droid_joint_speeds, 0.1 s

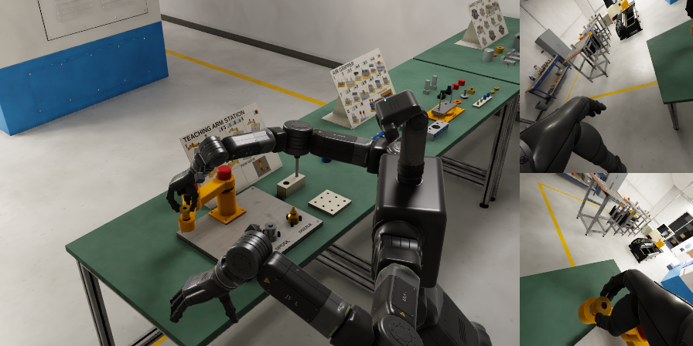R joints 96 11 -82 61 -117 74 -133, 649 -23 268, 0 0 -100, 100 8 0, 28, tips 15 24 124, 23 66 125, 6 67 125, -10 43 56, -22 42 51. L joints 5 99 25 100 96 -80 14, 402 479 382, 0 0 -100, -100 1 0, 96, tips 15 12 123, 21 -106 124, 4 -106 125, -13 -107 122, -28 -104 102. Torso joints 322. Base. Camera 83 1227 1234, 21 -82 -53, -97 -23 -3

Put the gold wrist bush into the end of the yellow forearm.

[-0.03, 0.00, -0.02, 0.01, -0.02, -0.03, 0.02, 0.86, 0.000, 0.000, 0.000, 0.000, 0.000, 0.000, 0.000, 0.000, 0.000, 0.000, 0.000, 0.000, 0.000, 0.000, 0.000, 0.00, 0.00, 0.00, 0.00, 0.00, 0.00, 0.00, 0.00, 0.000, 0.000, 0.000, 0.000, 0.000, 0.000, 0.000, 0.000, 0.000, 0.000, 0.000, 0.000, 0.000, 0.000, 0.000, 0.000, 0.000, 0.000, 0.00]
